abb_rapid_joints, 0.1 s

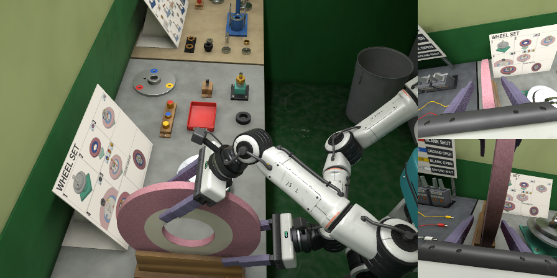R joints 51 -10 -78 72 -23 -82 -97, 616 106 135, 95 -6 -32, -7 -100 0, 80. L joints 100 13 -86 55 67 -68 -139, 755 97 314, 66 -5 -75, -7 -100 0, 80. Torso joints 374. Base. Camera 662 674 1102, 1 -70 -71, -100 -2 1
T_ROB_R: MoveAbsJ [50.9,-10.4,-77.9,71.5,-23.5,-81.8,-96.6], vmax, fine, tool0;
T_ROB_R: g_MoveTo 80.0;
T_ROB_L: MoveAbsJ [99.5,13.2,-85.8,54.8,67.4,-67.8,-138.7], vmax, fine, tool0;
T_ROB_L: g_MoveTo 80.3;
Set_torso [374.3];
Set_base [0.0,0.0,0.0];

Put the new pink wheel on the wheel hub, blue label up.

T_ROB_R: MoveAbsJ [51.0,-10.2,-77.8,71.1,-23.3,-80.8,-96.5], vmax, fine, tool0;
T_ROB_L: MoveAbsJ [99.0,13.2,-85.5,54.8,67.0,-67.7,-138.7], vmax, fine, tool0;
